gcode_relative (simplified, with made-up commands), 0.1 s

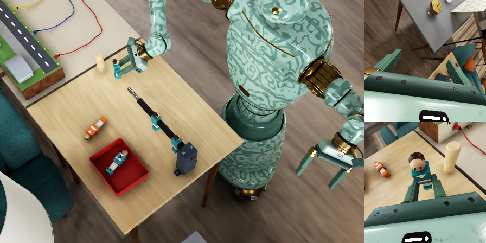R 484 -401 91, 74 -34 -58, -42 -91 0, 31. L 370 467 396, 63 8 -77, 56 -74 38, 110. Base. Camera 1071 581 1688, -35 -35 -87, -76 64 5

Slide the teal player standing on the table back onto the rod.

T1 G91 G1 X7.3 Y16.1 Z3.6 A-0.1 B0.1 C5.5 S20.9
